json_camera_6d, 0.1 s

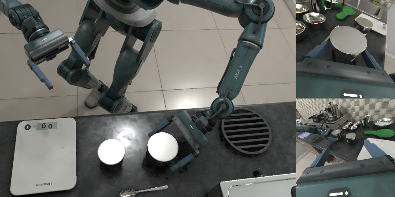R -219 -70 742, 63 77 -9, -72 54 -43, 110. L 44 152 789, -81 59 4, -53 -75 40, 108. Camera 787, 11 -52 -84
{"right": {"position": [-0.219, -0.070, 0.742], "rotation": [0.281, -0.337, -0.899, -0.725, 0.539, -0.429], "gripper": 0.110}, "left": {"position": [0.044, 0.152, 0.789], "rotation": [-0.271, -0.301, -0.915, -0.528, -0.748, 0.402], "gripper": 0.108}}

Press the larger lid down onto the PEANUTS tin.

{"right": {"position": [-0.219, -0.070, 0.742], "rotation": [0.281, -0.337, -0.899, -0.725, 0.539, -0.429], "gripper": 0.110}, "left": {"position": [0.068, 0.129, 0.779], "rotation": [-0.275, -0.299, -0.914, -0.528, -0.747, 0.403], "gripper": 0.108}}
